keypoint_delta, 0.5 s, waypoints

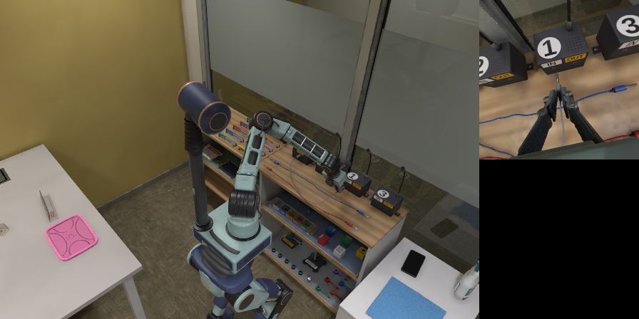R 484 1292 1344, 34 88 33, 69 1 -73, 12. Base. Camera 1351, -1 63 77, 100 1 0

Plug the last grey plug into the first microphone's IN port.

R509497509505500494489500512 B500500500
